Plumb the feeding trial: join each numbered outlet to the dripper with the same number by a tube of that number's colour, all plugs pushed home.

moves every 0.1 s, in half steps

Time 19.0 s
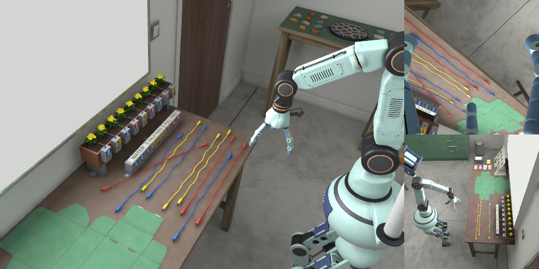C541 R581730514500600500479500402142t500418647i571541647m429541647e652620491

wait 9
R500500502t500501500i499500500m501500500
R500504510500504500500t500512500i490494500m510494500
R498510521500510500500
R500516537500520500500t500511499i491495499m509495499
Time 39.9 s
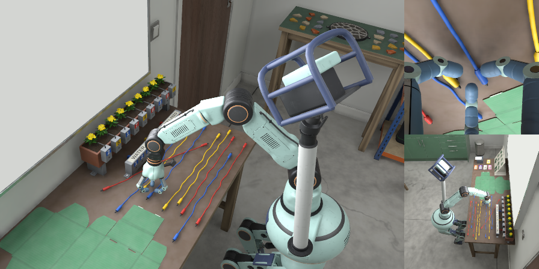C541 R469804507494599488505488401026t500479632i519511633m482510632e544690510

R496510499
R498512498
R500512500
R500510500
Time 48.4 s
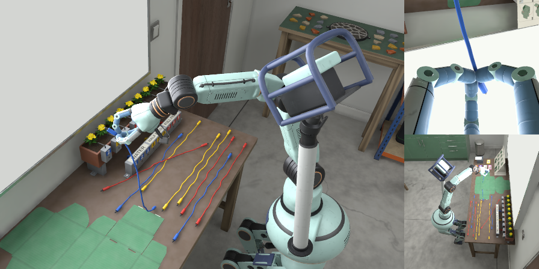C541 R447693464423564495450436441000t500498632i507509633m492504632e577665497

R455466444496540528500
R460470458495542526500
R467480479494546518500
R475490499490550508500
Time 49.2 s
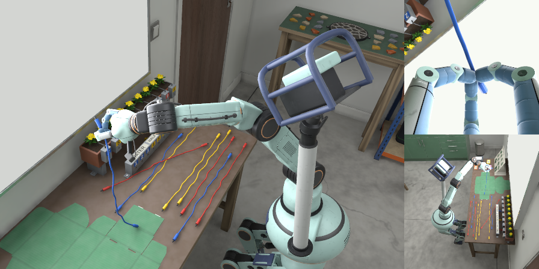C541 R439689465430558541433427489000t500498632i507509633m492504632e557680478

R536544597486540483500
R543552603486538483500
R551560610486540483500
R553566609485540481500
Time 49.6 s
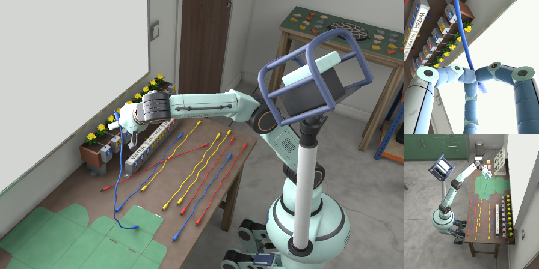C541 R449701488452571552425436518000t500498632i507508633m492504632e558677486

R556574604484536481500
R559580600485528481500
R563586590486512483500
R565598580486498483500
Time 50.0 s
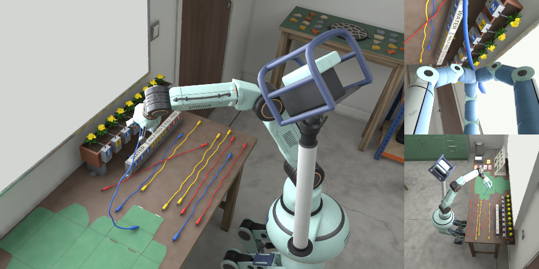C541 R462719510472582551423450539000t500498632i507508633m492504632e565672497

R564606566486482483500
R561616552486468485500
R554622539486460485500
R548630532486456485500
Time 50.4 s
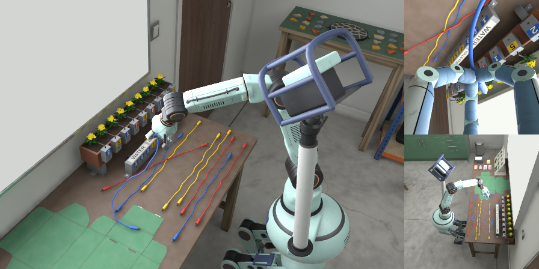C541 R475744522473589537411463526000t500498632i507509633m492504632e576666505

R536636531484456485500
R523636532484458485500
R506630536487462487500
R492624539489464488500
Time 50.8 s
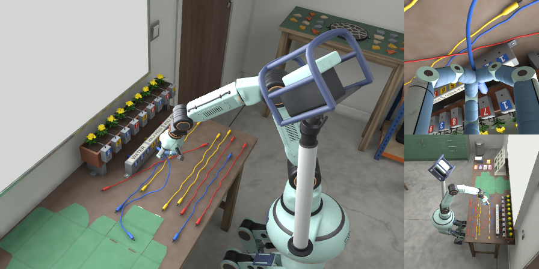C541 R481774529475595519403474500000t500498632i507509633m492504632e571669509

R482606539490470490500
R475588534492476493500
R471566527495484497500
R472546521498492498500
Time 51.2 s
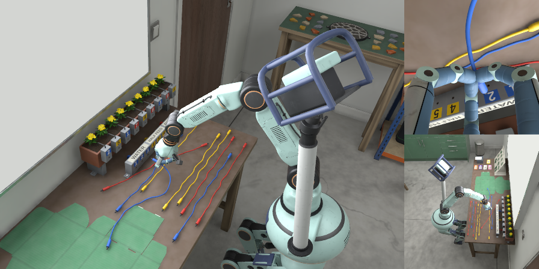C541 R476794536478597509404479484000t500498632i507509633m492504632e557679516

R484524510500496498500t500523476i471479463m527485467
R495508503t500521480i474481469m524487473
Rt500518484i477482475m521489479
R500498500500500502500t500514488i481485482m517491485
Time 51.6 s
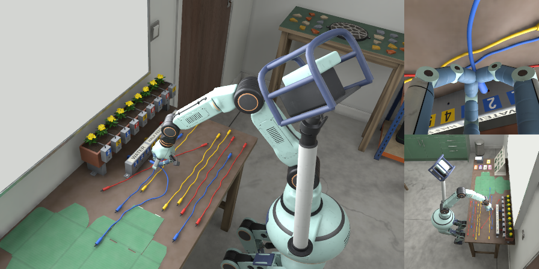C541 R474798538478597508404480482000t500498633i507509634m492504632e554682517

Rt500513490i483486484m515492487
Rt500513489
Ri482486483
R498502500
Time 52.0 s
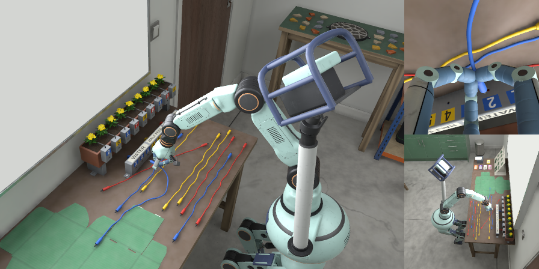C541 R473797538478597508404479482000t500498633i508508634m492504632e554682517

R491512504
R483520508
R483518508
R489510507
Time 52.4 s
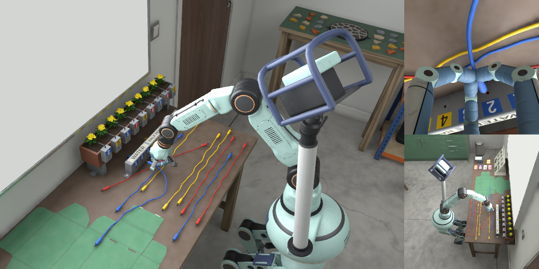C541 R471800539478597508404479482000t500497633i508508634m492504632e551685518

R497504503
R498502500
hold
hold
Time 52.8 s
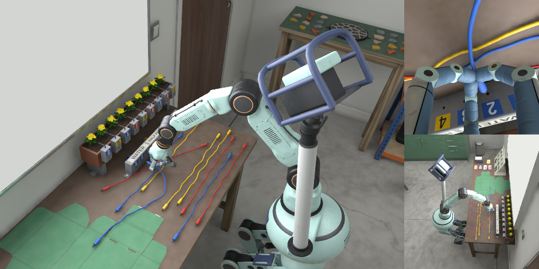C541 R470801539478597508404479482000t500497633i508508634m492504632e551686518

hold
hold
R493502506501492504500
R488504511503484505500
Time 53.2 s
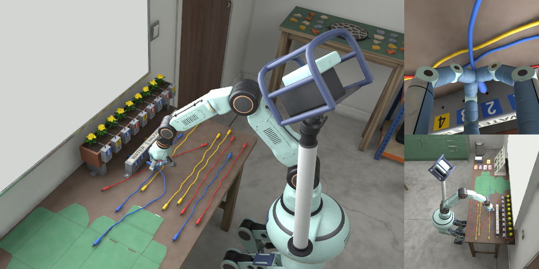C541 R469801540476597508404478480000t500497633i508508634m492504632e551686519

R488506511
R489506507500496502500
R493504504
R495504505
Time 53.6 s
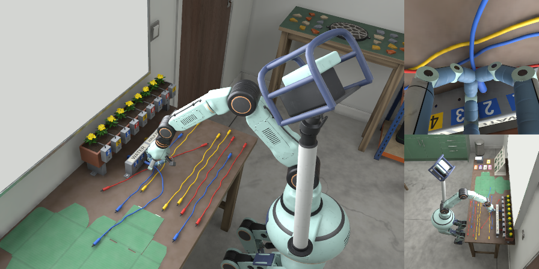C541 R467802541474596507406477475000t500497633i508508634m492504632e549687519

R493504506500500502500
R493504504501500504500
R492500502503500505500
R490496502504500507500
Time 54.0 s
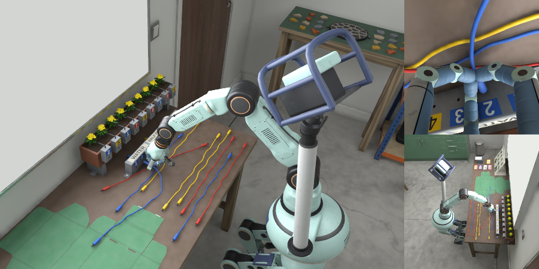C541 R466803542472596508407475474000t500497633i508508634m492503632e549688520

R489494505504500509500t500515487i480485480m517491484
R487496505504500509500t500518484i478484476m520490480
R485496505504500509500t500520481i475482472m523488476
R483496506504500509500t500522479i473481468m525487473
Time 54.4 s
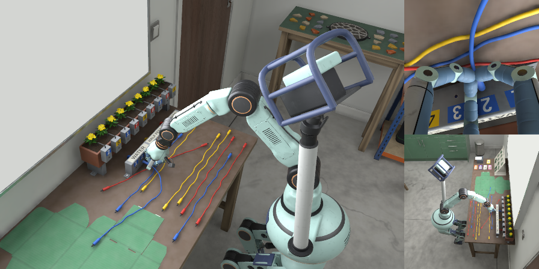C541 R464803542467594511408471473000t500497633i508508634m492503632e550687519

R481496508504500509500t500524476i471480463m527486468
R481498508504502509500t500526473i470479459m529485464
hold
hold
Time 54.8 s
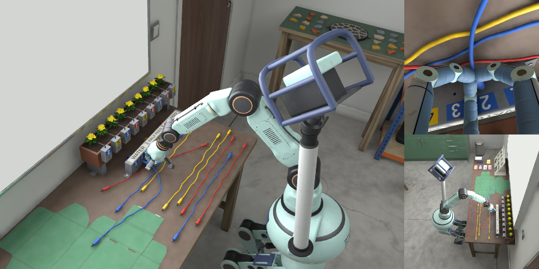C541 R463803543462592513410467473000t500497633i508507634m492503632e550687519

hold
R495498503500500502500t500523477i472481464m526487469
R504500499500500500500t500508489i484488482m514494485
R505500497t500489499i503499495m497504497
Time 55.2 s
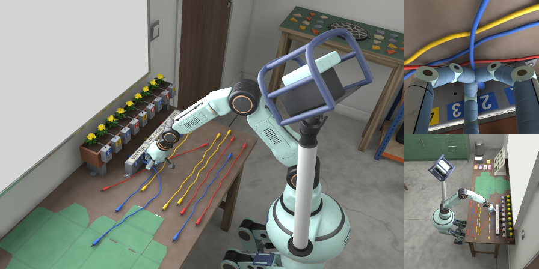C541 R464803543462592513410467473000t500496632i508507633m492503632e550686519

Rt500482500i511503499m489508501
R507498496t500480501i512504500m488509502
R509494496t500487501i512504501
R511488493500498500500t500496500i504502501m496503501
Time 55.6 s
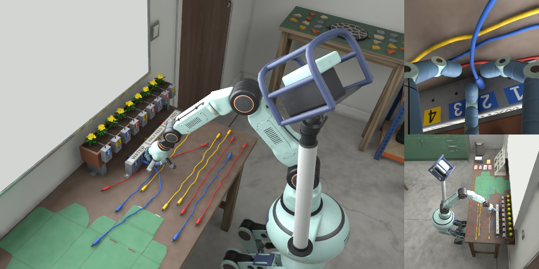C541 R465802542462592513410467473029t500477633i519511632m481511632e551685519

R516480488500494498500t500501500
R520470479500486498500t500502500m501500500
R519464473499474496500
R513466468501460494500m501499500
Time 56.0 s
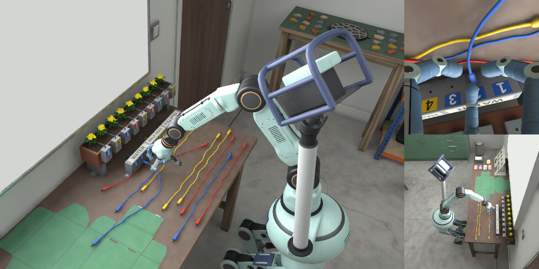C541 R469795537463593508414469459028t500478633i519511633m481511632e556680517

R505470466502450491500
R496474462502444491500
R489478459502442491500
R485484458504440491500
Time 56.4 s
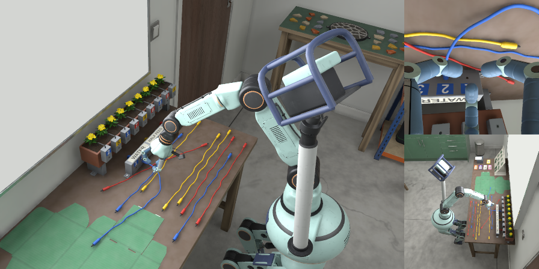C541 R468790528468595495437475427027t500478633i519511633m482510632e558679516

R481488459505440493500
R476490458505440493500
R475492461507440494500
R475496461507440496500
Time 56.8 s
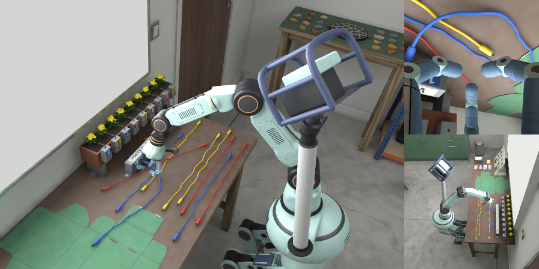C541 R463788519477597487475482405027t500478633i519511633m482510632e553682514

R474498459507440496500
R472500459507440496500
R470502459508440498500
R471504461508442500500
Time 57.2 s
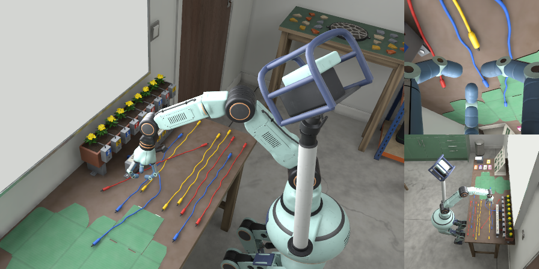C541 R457788510486598485520488403027t500478633i519511633m482510632e546689512

R471508461508442500500
R471510461508442500500
R469514462509440502500
R471518463507442505500
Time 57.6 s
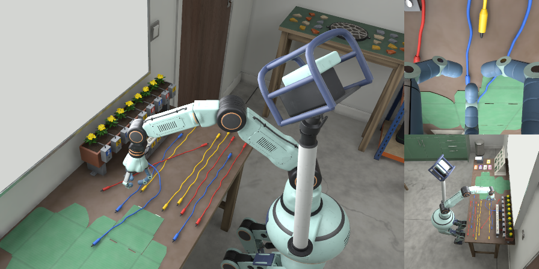C541 R451790501492599486560494420027t500478633i519511633m482510632e539696508

R471524463507444505500
R472532465507452505500
R474538467505462503500
R479540472503476503500
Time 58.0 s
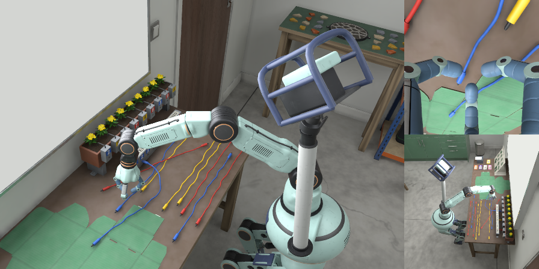C541 R446798494494599488583499445027t500478633i519511633m482510632e533705504

R483538477500486502500
R489528488
R495518495
R500508498500500502500
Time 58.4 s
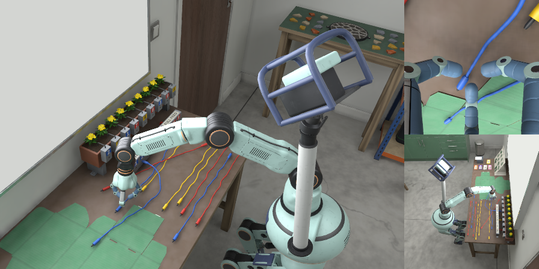C541 R444803491494599488585499448027t500478633i519511633m482510632e530711502

R500502498
hold
hold
hold
R499500496
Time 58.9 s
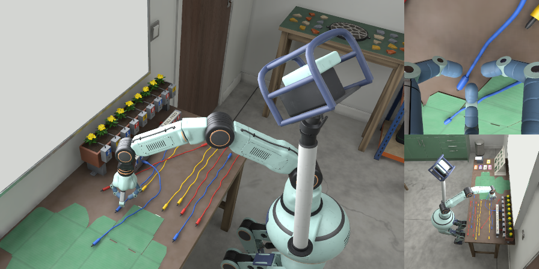C541 R444803491493599488586500448027t500478633i519511633m482510632e530711502

R500502492
R499504488
R499504488
R498504490
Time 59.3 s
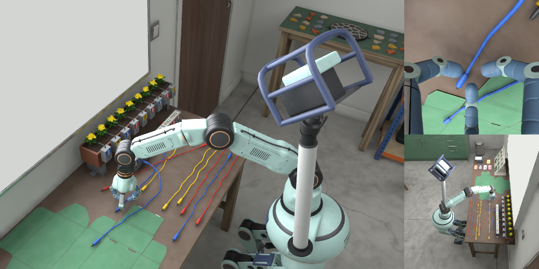C541 R443804489493599488586500448027t500478633i519511633m482510632e530711501

R498502490
R500502490
R500504490
R498506492500498500500
